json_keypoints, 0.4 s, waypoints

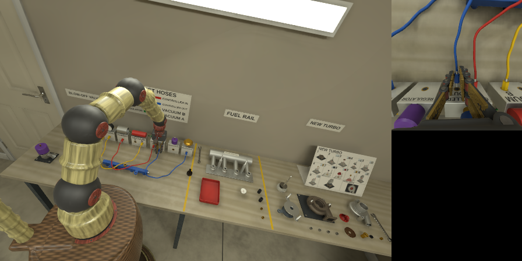R 588 -223 904, 1 0 -100, 17 98 0, 13. Base. Camera -298 -264 1867, 75 -16 -64, -9 -98 15
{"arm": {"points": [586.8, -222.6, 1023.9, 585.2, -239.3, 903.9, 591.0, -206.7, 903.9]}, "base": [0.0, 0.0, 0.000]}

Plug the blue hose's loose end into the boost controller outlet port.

{"arm": {"points": [599.4, -225.8, 1024.0, 598.9, -236.0, 904.1, 602.2, -216.2, 904.0]}, "base": [0.1, 0.0, 0.000]}
